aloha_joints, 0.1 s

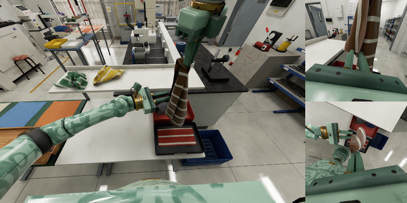R joints 138 32 -106 102 157 -108 65, 405 -128 542, 10 1 -99, 57 -82 5, 2. L joints 51 30 -70 106 89 -12 -39, 444 -85 353, 28 -96 -5, -94 -27 -20, 16. Torso joints 451. Base. Head -3 48. Camera 112 -4 687, 67 -3 -74, -5 -100 0
[0.886, 0.519, -1.220, 1.857, 1.549, -0.216, -0.686, 0.14, 2.401, 0.550, -1.857, 1.780, 2.746, -1.878, 1.134, 0.02, 0.451, 0.000, 0.000, 0.000, -0.051, 0.836]

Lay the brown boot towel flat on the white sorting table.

[0.895, 0.515, -1.216, 1.840, 1.619, -0.223, -0.746, 0.14, 2.401, 0.550, -1.857, 1.780, 2.746, -1.879, 1.134, 0.01, 0.451, 0.000, 0.000, 0.000, -0.054, 0.838]
